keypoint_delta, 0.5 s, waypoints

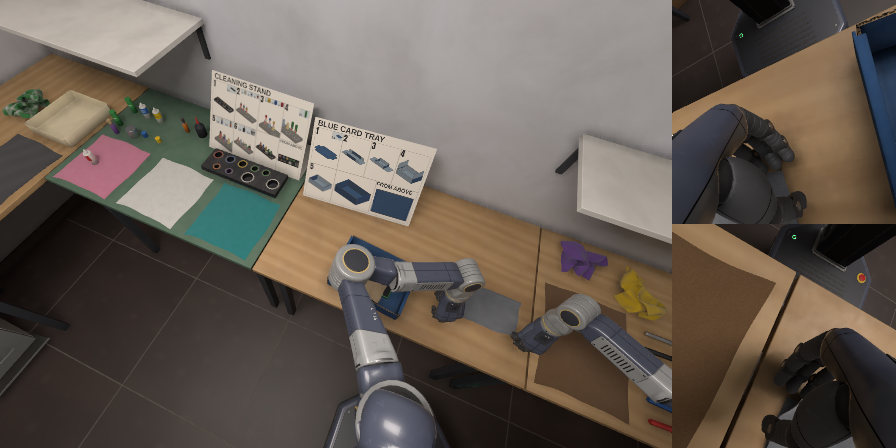R 639 956 189, 31 86 41, -46 51 -72, 30, tips 15 25 125, 21 69 125, 4 70 125, -13 70 121, -28 71 109. L 364 956 284, 11 87 49, 6 -50 87, 30, tips 15 -24 124, 21 -69 125, 4 -69 125, -13 -70 122, -28 -71 109. Base. Camera 1004, 4 86 50, 100 -5 0

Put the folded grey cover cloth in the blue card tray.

R505481493507498497494502497t500499500i500501500m500500500r500500500l500500500 L500478497491502502498504491t500502500i500497500m500497500r500497500l500497500 B500500500
